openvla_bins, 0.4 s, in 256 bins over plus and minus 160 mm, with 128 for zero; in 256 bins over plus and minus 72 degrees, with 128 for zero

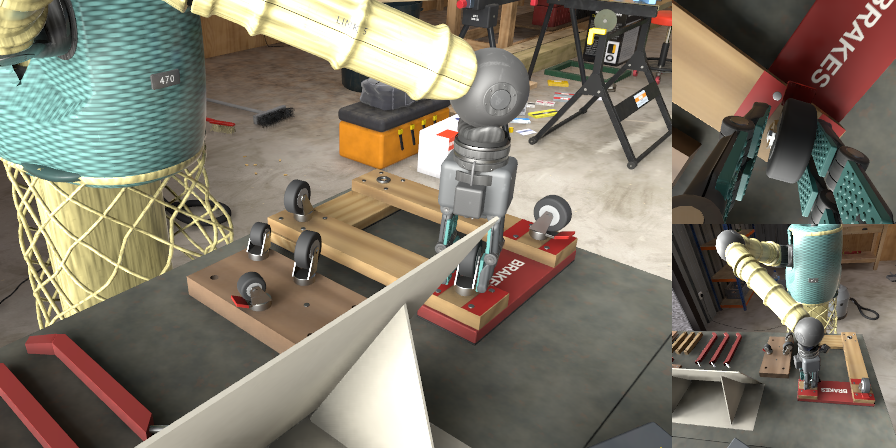R 167 54 818, 0 88 47, 92 19 -35, 35. Base. Camera 509, 0 -88 -47

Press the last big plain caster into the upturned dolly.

128 115 121 128 128 128 106 128 128 128
